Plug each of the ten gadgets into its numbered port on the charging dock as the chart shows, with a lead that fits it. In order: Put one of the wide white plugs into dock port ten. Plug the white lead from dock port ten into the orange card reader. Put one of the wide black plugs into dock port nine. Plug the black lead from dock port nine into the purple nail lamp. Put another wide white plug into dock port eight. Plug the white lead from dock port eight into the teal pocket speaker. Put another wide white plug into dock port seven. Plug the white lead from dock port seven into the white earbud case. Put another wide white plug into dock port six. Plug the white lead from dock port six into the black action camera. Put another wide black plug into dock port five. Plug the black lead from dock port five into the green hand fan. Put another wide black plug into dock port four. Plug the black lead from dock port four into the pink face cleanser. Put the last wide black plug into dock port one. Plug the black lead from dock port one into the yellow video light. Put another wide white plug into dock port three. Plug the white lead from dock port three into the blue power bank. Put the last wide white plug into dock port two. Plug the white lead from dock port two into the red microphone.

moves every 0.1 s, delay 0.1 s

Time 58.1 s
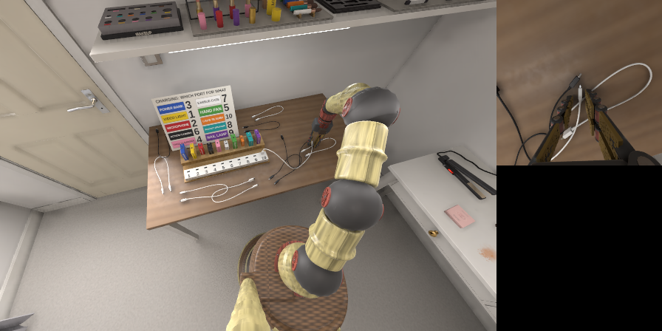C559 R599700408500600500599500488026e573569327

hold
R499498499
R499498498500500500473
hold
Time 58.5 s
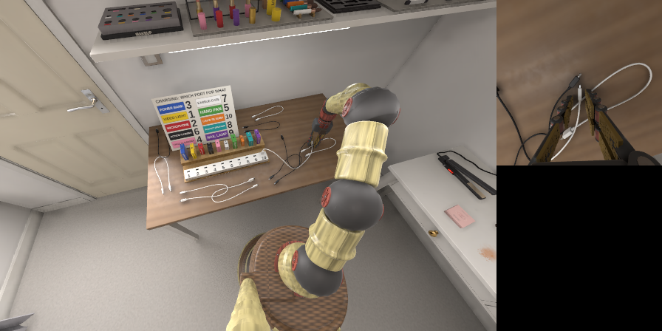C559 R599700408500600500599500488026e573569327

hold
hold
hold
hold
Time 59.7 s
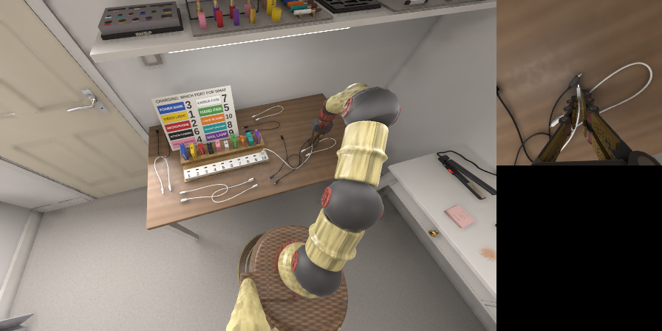C559 R599700408500600500599500488006e573569326

R498492498500499500500
R494486497500495500500
R489483495500489500500
R482482493500480500500
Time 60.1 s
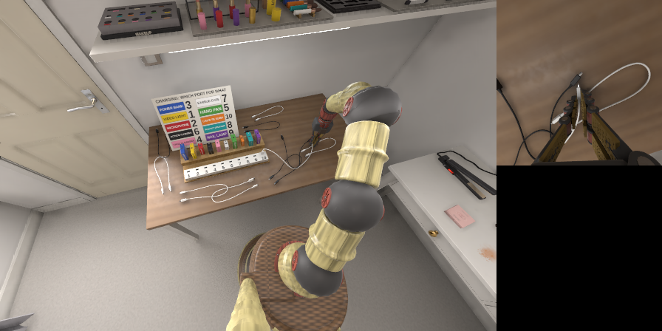C559 R598697408500600500600500491006e572567325

R475484490500474500500
R470485488500470500500
R467486486500469501500
R465485486499469501500
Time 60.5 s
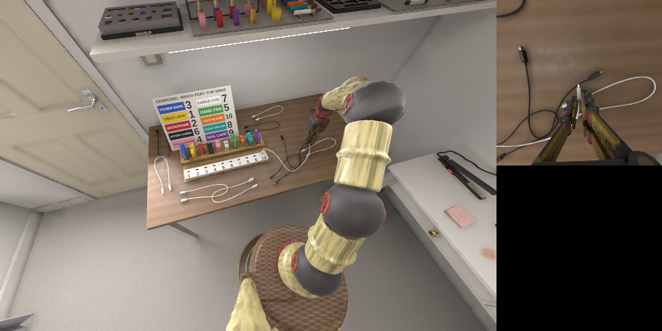C559 R589691404500600500597500526006e567560321

R464485485498470500500
R464484486497471498500
R464483486496472497500
R466483486494473495500
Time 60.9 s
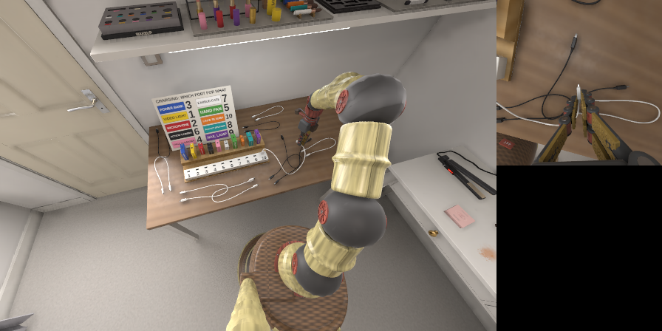C559 R574685399502600499576499565006e559554315

R469483487493474492500
R471484487493476490500
R472485489494478488500
R475486489494479486500
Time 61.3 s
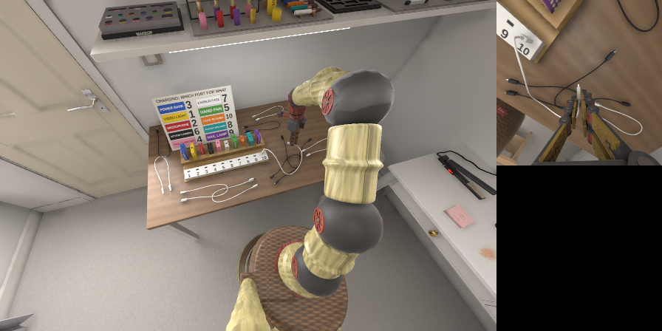C559 R560678393515599493545500589006e549550311

R476488490495479485500
R477491490496479485500
R478493490497480484500
R479497492499480484500
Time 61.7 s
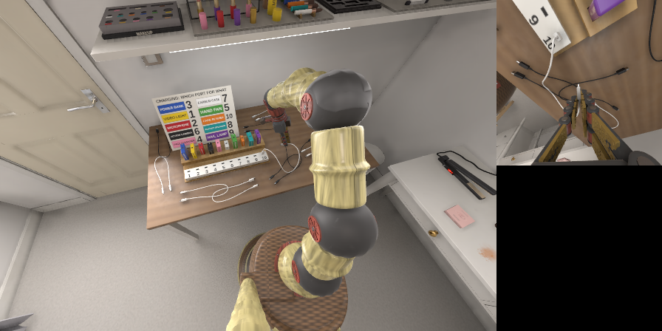C559 R550674389538592494516500599006e538549309

R480503492500480485500
R481513492501480487500e475507501
R482520493502482489500e476510504
R486527494502487493500e479515509
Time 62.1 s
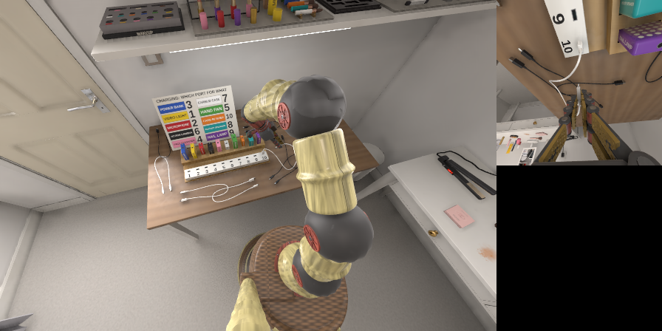C559 R541676386557582508486500599006e527550306

R490530495501492496500e484518512
R494525497e488516512
R497519497e492514511
R499512498e495510508
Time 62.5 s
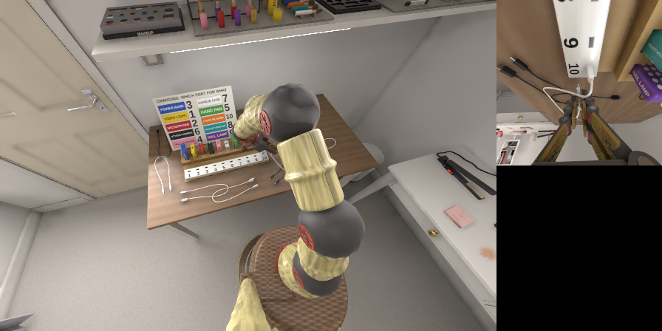C559 R536688385562576517473501596006e521556310

R500507498e496507506
Re497505505
hold
hold
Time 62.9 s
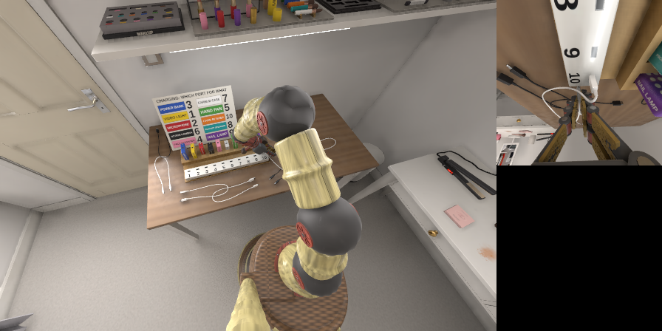C559 R535692385561577517473500596006e520557311

R499500499500500500509
R497501498
R495501497
R495501497499500501500
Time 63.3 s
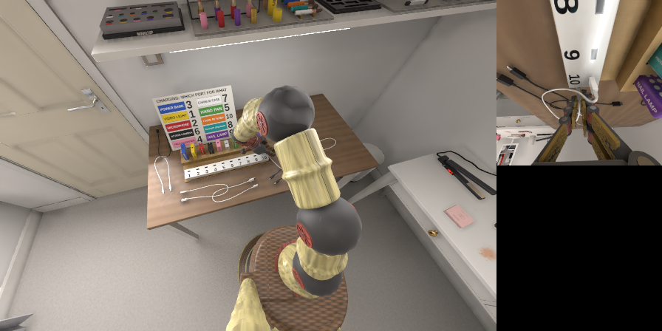C559 R534692384561577518473500596006e519557311

R497500498498500506500
R499499498496501512500
R500497499495501516500
R501496499495501518500
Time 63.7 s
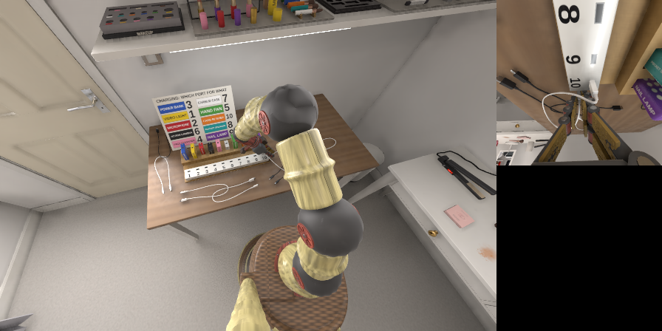C559 R533693384555582515473500596008e521555310

R502496499495500518500
R502496499495500518500
R502496499495500518500
R502497500495500518500
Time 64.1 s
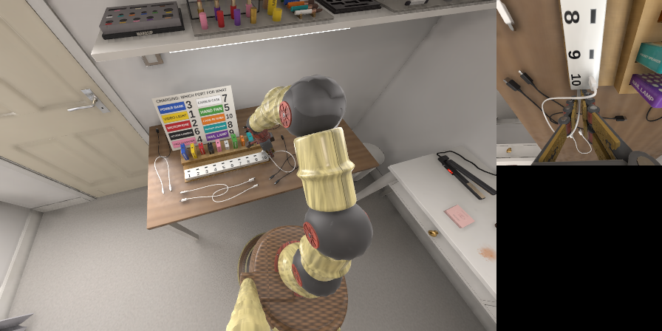C559 R533692384532594509473500596008e531550308

R502497500495500518500
R502498499495501518500
R502498499495501518500
R502498499495500518500
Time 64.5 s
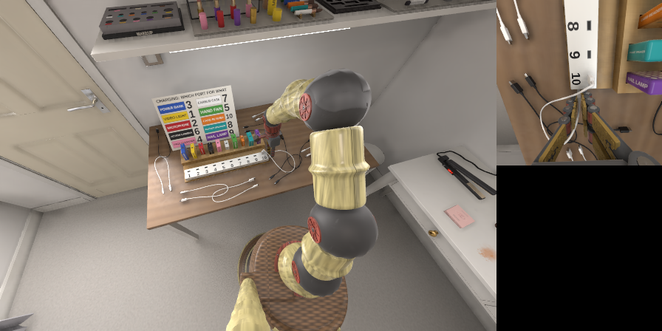C559 R534691384507600502473500596008e539548309

R502498499495500518500
R501498499495500517500
R501498499496500514500
R500498499497500511500
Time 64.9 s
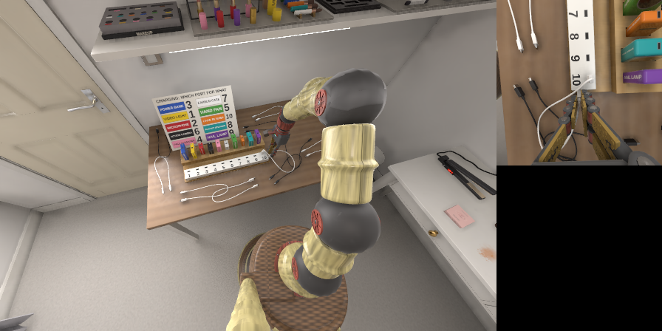C559 R534691384482598494473500596008e547550312

hold
R500499498500500502500
hold
R500499498500500501490
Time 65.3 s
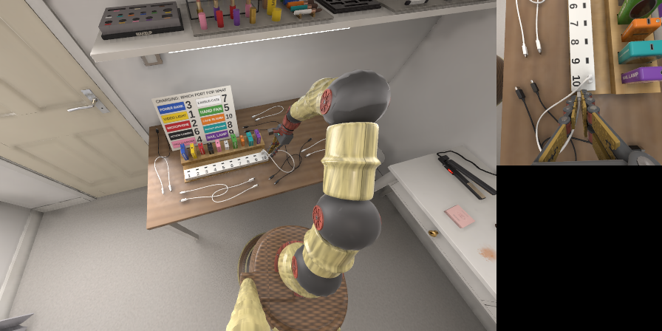C559 R534691384472596492473500596007e550552314

hold
hold
hold
R500498499
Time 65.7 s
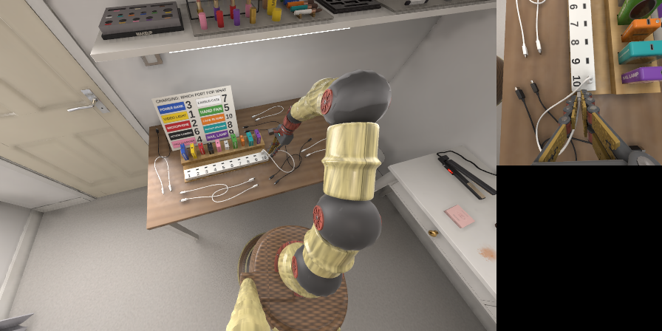C559 R534691384472596492473500596007e551552314

hold
R502497499
R504496500
R507493501
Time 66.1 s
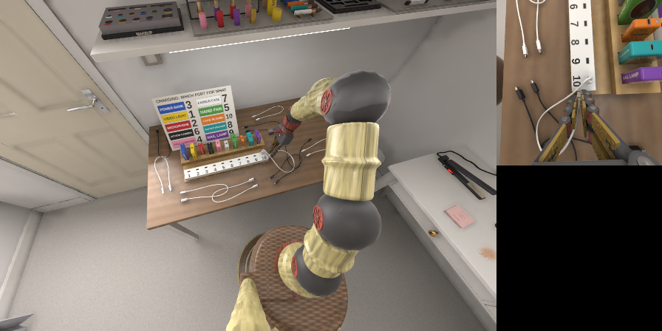C559 R534691384472596492473500596006e551551314

R509489502
R508488502
R505489501
R503492500
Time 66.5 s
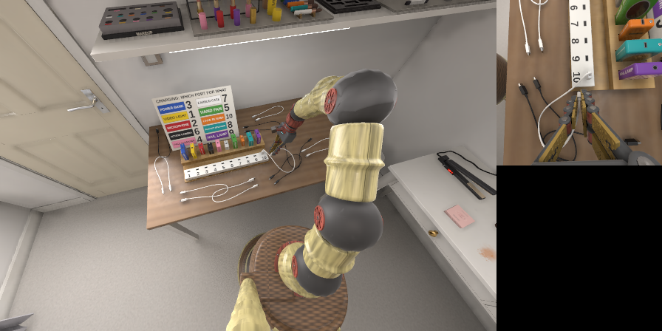C559 R537688385471595492473500596006e552550313

hold
hold
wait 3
R502498498
hold
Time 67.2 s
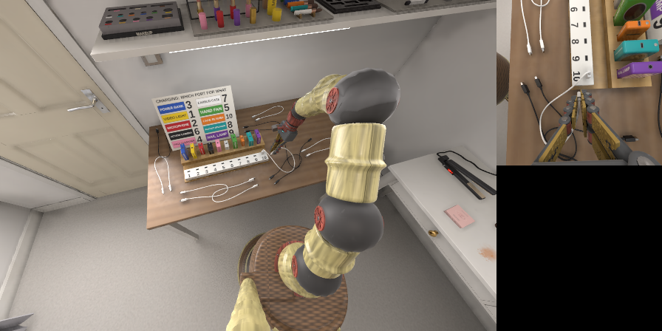C559 R538686385472596492473500596006e552550312

hold
hold
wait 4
R501492500
R500482500
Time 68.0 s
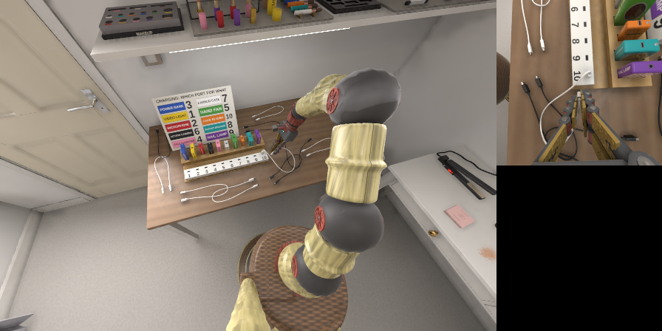C559 R538686385472596492473500596006e552550312

R499467500500500499500
R496455501500500498500
R490448504501500496500
R483448507501500495500
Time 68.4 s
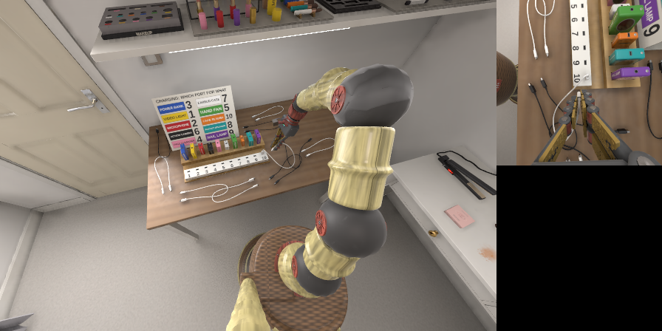C559 R537674385473596493473500596006e551545306

R472457511502500492500
R464469515502501490500
R456484518503501489500
R452495519503500490500
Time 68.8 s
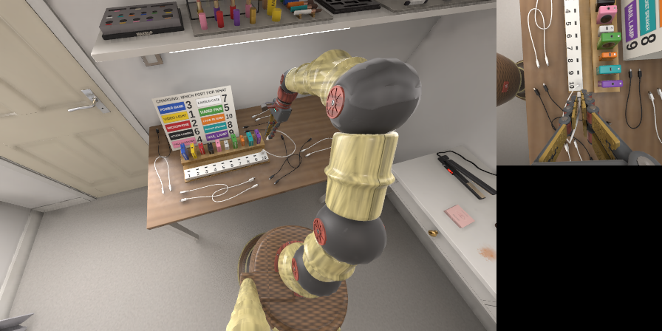C559 R526656390484599496474500596006e544540300

R452504519503500490500
R454508519504500490500
R459511517504500490500
R465510514504500491500
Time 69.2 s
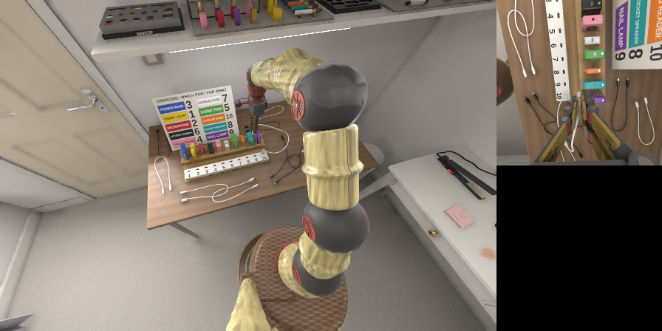C559 R506657398500600499474501597006e532545306

R474510511503500493500
R483509508503500494500
R491508505502500496500
R496505504
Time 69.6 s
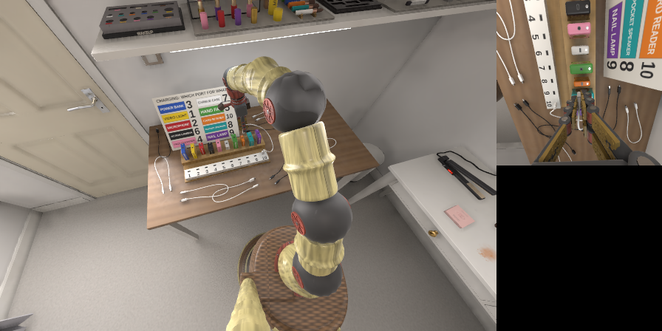C559 R494662404513599503475501597006e522551312

R500503501
R501501500501500500500
R501500499
hold
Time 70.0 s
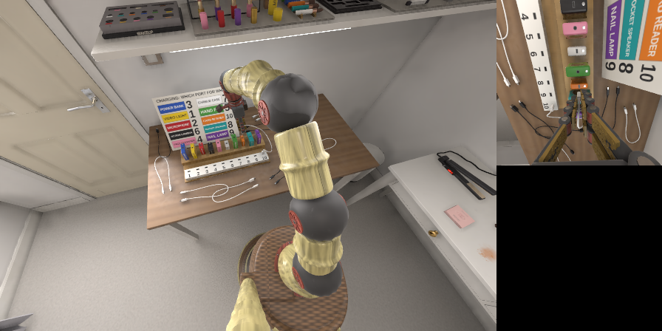C559 R493665405514599504475500597006e520553313

hold
hold
hold
hold
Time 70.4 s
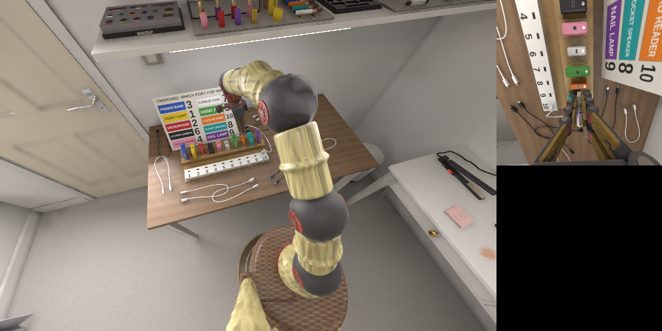C559 R493665405514599504475500597006e520553313

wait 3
R500501499
R498505498
R497508498
R497509498
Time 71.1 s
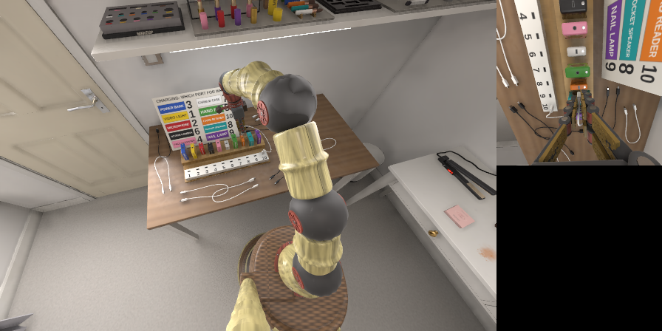C559 R492666405514599504475500597006e520554314

R499509499
R501508499
R503506499
R503503499
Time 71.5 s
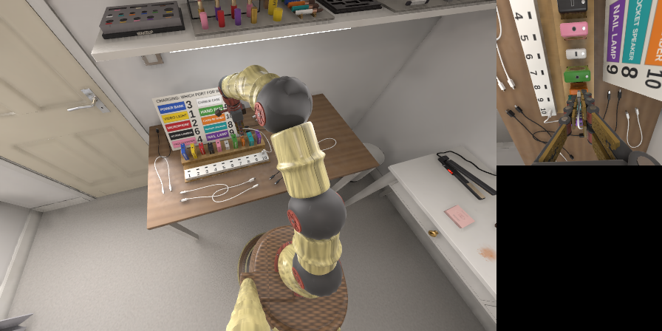C559 R491671405514599504475500597006e519555315

R503502499
R503502499
R503502499
R503502499
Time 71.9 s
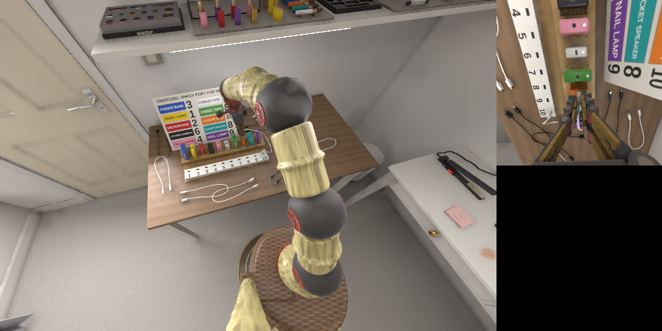C559 R492673405514599504475500597006e519556315

R502504499500498500500
R500506499500497500500
R500509498500501500500
R500511498500506500500
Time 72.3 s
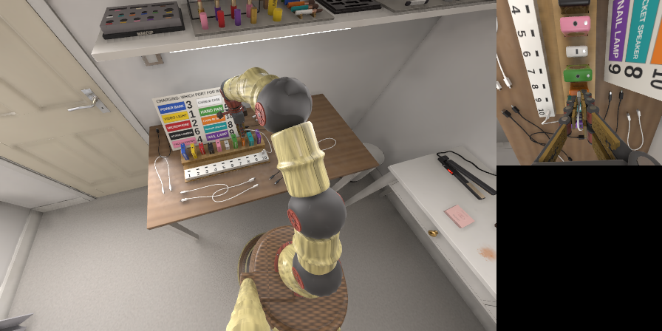C559 R492674406514599505473499596006e519556316

R501510499499504500500
R501507499499499500500
R501507498500497500500
R501507498
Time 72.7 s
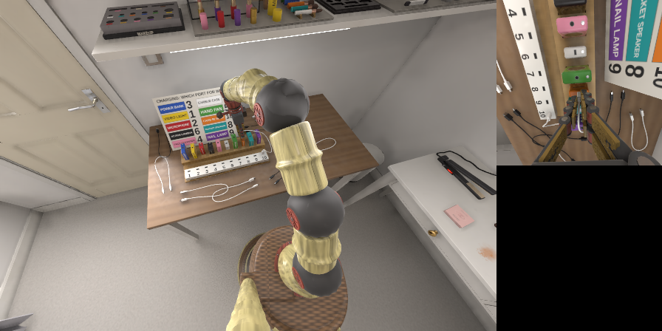C559 R492675406514599503476500597006e518558318

hold
hold
R501506498
R501504498
R501500498
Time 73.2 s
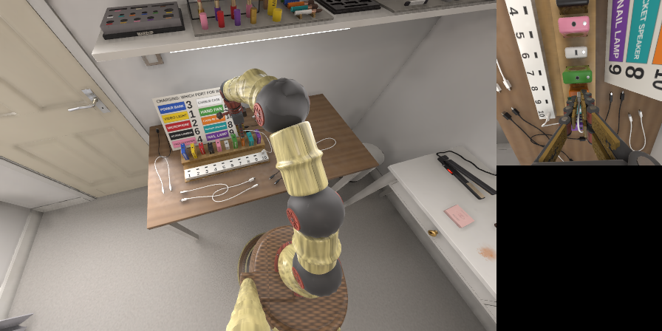C559 R492675406514599504475500597006e518557318

R502496499
R502494499
R502493498
R501494498
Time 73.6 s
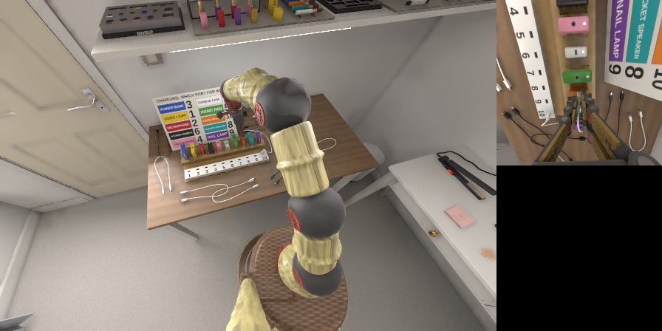C559 R492674405514599504475500597006e519557316

hold
hold
hold
R501500499
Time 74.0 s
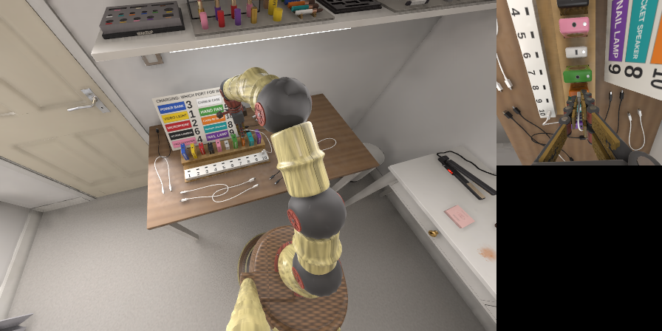C559 R492673405514599504475500597006e519556316

R501502499500500500520
hold
hold
hold
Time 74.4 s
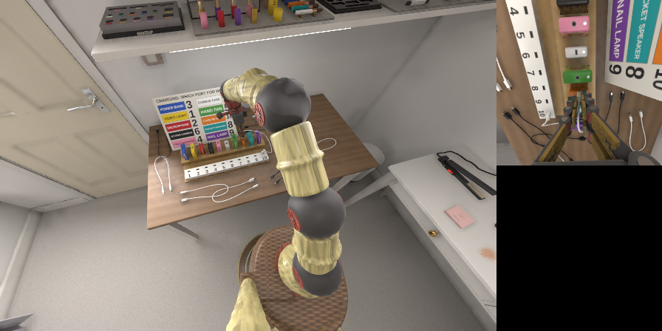C559 R492675405514599504475500597007e519557316

hold
hold
hold
hold
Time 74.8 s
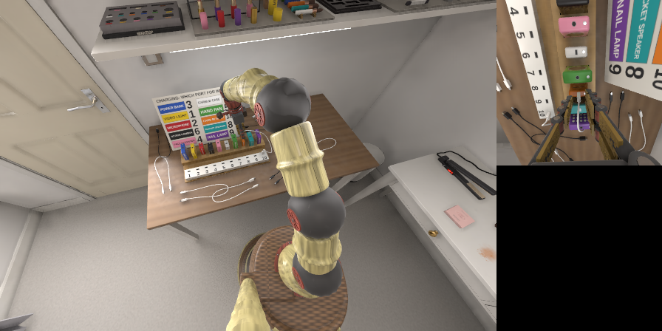C559 R492674405514599504475500597027e519557316

hold
R498495498
R494492497
R491486496
R491482496
R493482497
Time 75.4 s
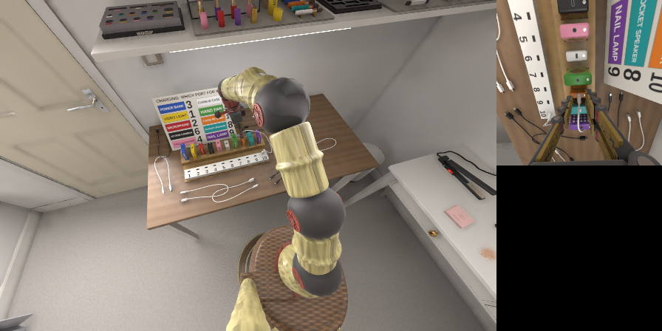C559 R490672404514599504475500597026e518556315

R496486498
R499492499
hold
hold
